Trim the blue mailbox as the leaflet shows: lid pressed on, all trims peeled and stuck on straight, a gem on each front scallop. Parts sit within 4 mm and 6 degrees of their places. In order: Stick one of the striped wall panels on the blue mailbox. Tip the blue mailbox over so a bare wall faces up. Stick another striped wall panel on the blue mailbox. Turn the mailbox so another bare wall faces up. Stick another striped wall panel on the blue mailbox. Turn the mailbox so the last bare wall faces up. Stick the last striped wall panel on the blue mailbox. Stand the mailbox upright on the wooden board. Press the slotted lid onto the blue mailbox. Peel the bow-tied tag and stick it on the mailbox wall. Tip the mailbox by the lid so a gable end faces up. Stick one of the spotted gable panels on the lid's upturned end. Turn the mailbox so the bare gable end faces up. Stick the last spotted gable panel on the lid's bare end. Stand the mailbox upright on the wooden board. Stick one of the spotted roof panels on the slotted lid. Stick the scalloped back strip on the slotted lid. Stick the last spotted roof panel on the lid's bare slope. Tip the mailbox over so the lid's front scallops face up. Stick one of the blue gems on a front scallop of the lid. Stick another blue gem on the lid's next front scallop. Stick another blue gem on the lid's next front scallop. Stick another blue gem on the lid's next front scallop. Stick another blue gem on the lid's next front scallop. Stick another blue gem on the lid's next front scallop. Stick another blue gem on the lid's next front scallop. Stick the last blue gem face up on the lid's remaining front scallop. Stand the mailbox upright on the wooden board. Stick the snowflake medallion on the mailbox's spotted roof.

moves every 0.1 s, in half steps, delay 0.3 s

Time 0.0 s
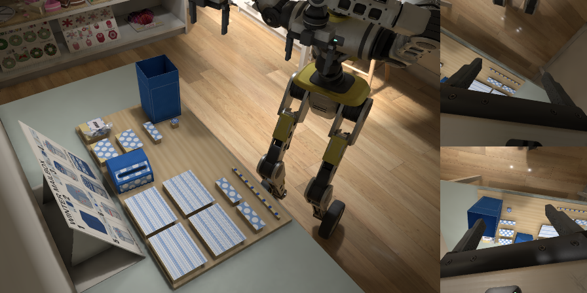C544 R494663552500600500582500443110e501624622 L565666505500600500582500443110e633624482

hold
L502500498500498500500
L504502489500490500500
L513504476498474500500
L521506463498458500500
L529510451498444500500
L536514442498432502500
L544518439498424502500
L551520436498418500500e558518485
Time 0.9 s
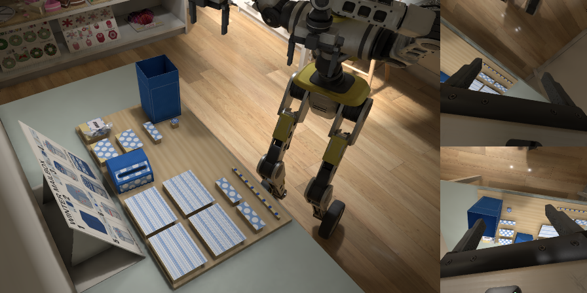C544 R494663552500600500582500443110e501624622 L568667500500600499591500459110e637624481

L555522437500416500500e558522485
L556526443500416500500e559522491
L554526452500420500500
L549524460502430500500
L542522470502442500500
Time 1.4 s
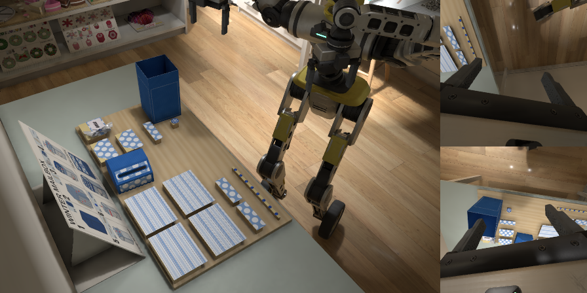C544 R494663552500600500582500443110e501624622 L580672484500600498596501529110e651628477

L533518479502456500500
L520510487500472500500
L509504493500486500500
L502502498
hold
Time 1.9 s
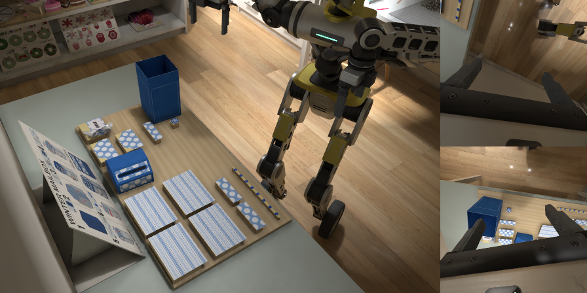C544 R494663552500600500582500443110e501624622 L592678474500600500562500578110e664633476

hold
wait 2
R500498500498502500500
R498494502496504501500
R499490504494504501500
R497486507492506501500
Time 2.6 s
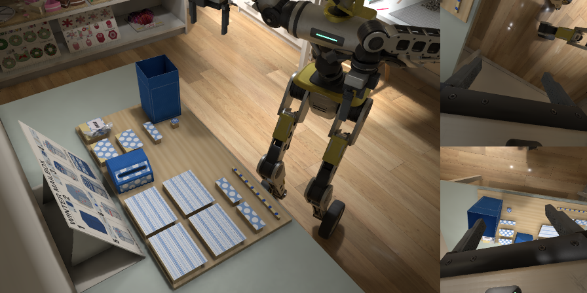C544 R494663552500600500582500443110e501624622 L594679473500600500557500582110e665633476

R497482508488510502500
R497478510484512500500
R498474512482512501500
R498470512480514501500
R498468514478516501500
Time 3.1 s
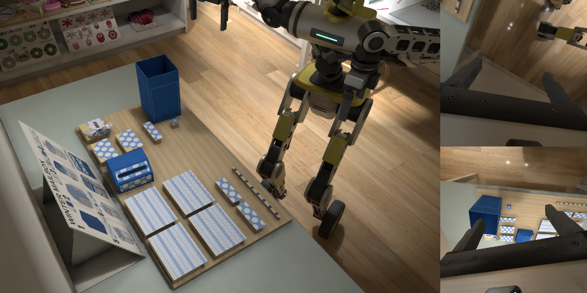C544 R494660553499600493579497438110e502625626 L594679473500600500557500582110e665633476

R499464518474516500500
R501462520471518498500
R501462520471518496500
R501460520469518494500
R503460522467518495500
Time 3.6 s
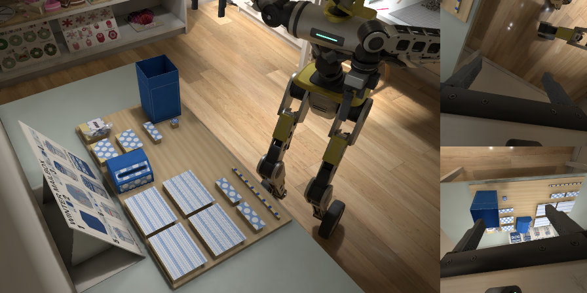C544 R493651557496596473570483430110e502632636 L594679473500600500557500582110e665633476

R503462524464518491500
R503466524466518489500e489558524
R501474522467518485500e490556518
R498486516472518478500e487558510
R493500509478516471500e482558499
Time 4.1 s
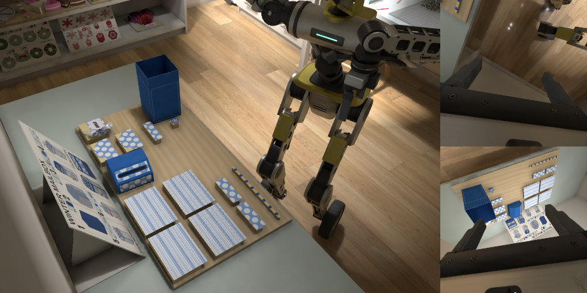C544 R494641563494584446556458428110e500645644 L594679473500600500557500582110e665633476

R490514497483514466500e481554493
R488528486491514463500e478550485
R491538477498512462500e476540477
R494544471505508463500e478534473
R499544464509506462500e480530471
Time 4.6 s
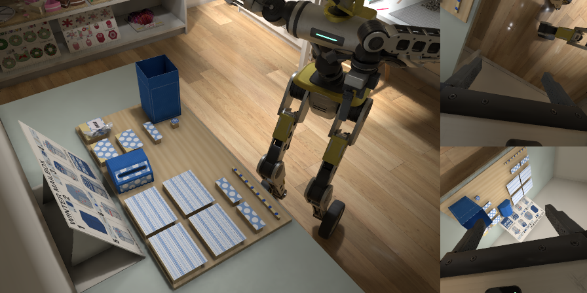C544 R493638567501569428531431435110e496661646 L594679473500600500557500582110e665633476

R506544459511506464500e476524463 Le500494500
R514540456513504468500e475520457 Le500498502
R519538453516502471500e477514455 Le500502502
R523536452519502475500e479508453 Le500502500
R529536449521502477500e481502452 Le500500500
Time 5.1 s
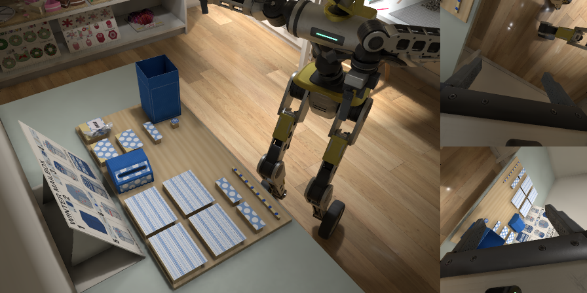C544 R492649558519568430500428430110e490670638 L594679473500600500557500582110e665633476

R533532451521502481500e483494452 Le500500500
R536530454524502484500e485488452 Le500500500
R536528456525502488500e487482451 Le500500500
R537528460525504492500e489478453
R537528464528506496500e491474455 Le500504498
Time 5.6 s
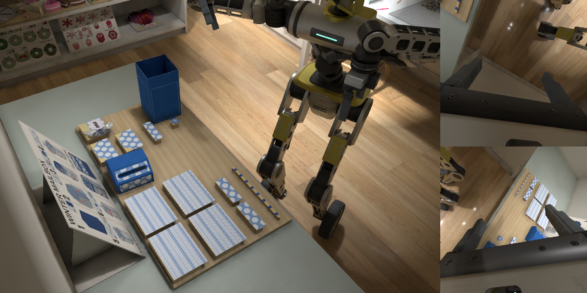C544 R499659545534574442484444419110e484672625 L593679473500600500557500582110e665633477

R536528468528506500500e494470460
R532526473527508502500e498464458
R527524476525510504500e501460464
R523524480525512506500e503460467
R518522485524512509500e506458471
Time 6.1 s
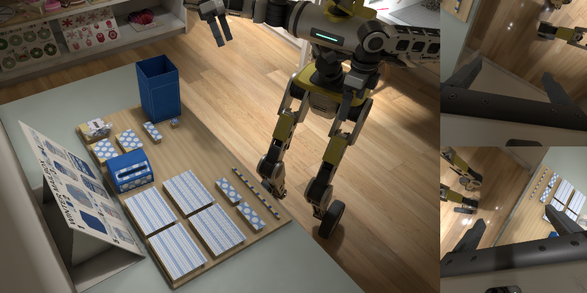C544 R508666535538583459477465409110e481665612 L594679473500600500558500582110e665633476

R515522490522514511500e506462475
R509520495522516513500e509460476
R506518497520516513500e511460480
R502516498518516514500e512462484
R498514498516516514500e512462486
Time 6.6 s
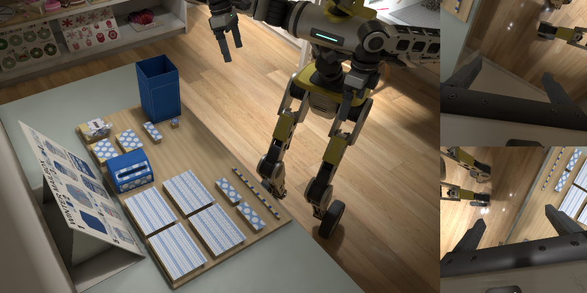C544 R515673529528593478468487406110e482654604 L594679473500600500557500582110e665633476

R494512501514514514500e513464490
R492510503512514512500e513468492
R492508503510514513500e513472494
R492506503510512511500e511476494
R492504503508510511500e509480495
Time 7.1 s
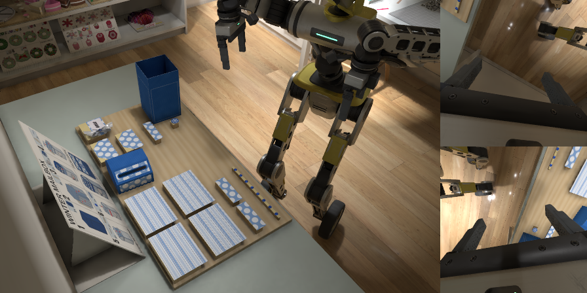C544 R515677529513599491455498411110e485644599 L594679473500600500557500582110e665633476

R490502503505510509500e508482499
R493502505505508507500e508486499
R496502503503506504500e506490499
R498502500502504502500
R498500500
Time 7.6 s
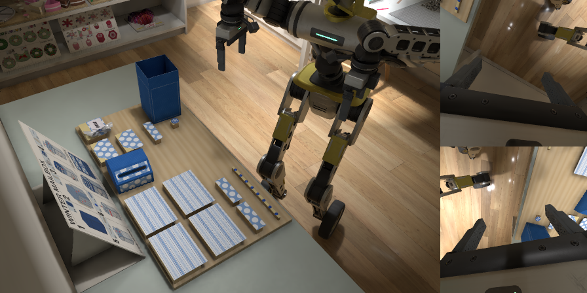C544 R512679530502600498445500416110e488638598 L594679473500600500557500582110e665633476

hold
hold
hold
B501500494
B502500483
B502500470
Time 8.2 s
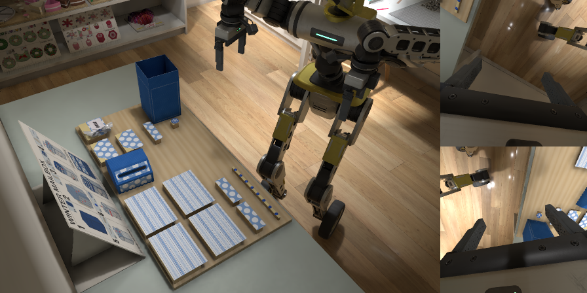C544 R512679530500600500443500418110e489636598 L594679473500600500557500582110e665633476

R498500502 B503500458
L498500502 B505500448
B506500439
R498502500 B506499432
B506499427
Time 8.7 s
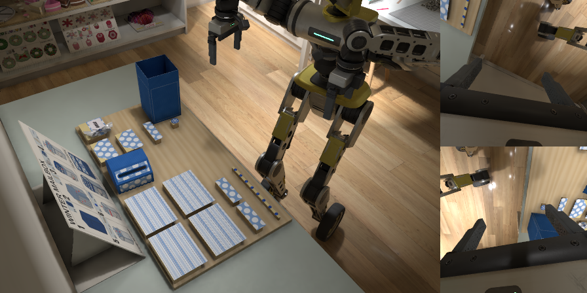C544 R507679540500600500435500424110e490637607 L582679474500600500565500576110e656633471

B506499424
B507500423
B507500424
B506500428
B506499433
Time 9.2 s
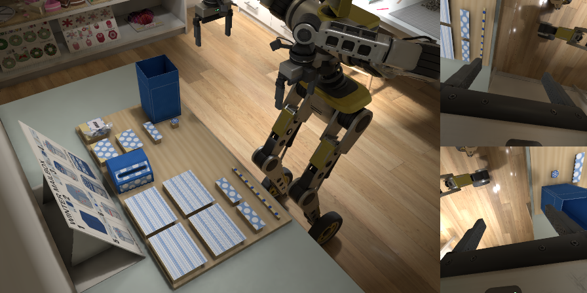C544 R497679565500600500417500444110e499637634 L552679482500600500583500556110e624633460

B505500440
B504500449
B503500460
B503500471
R500500498 B502500483
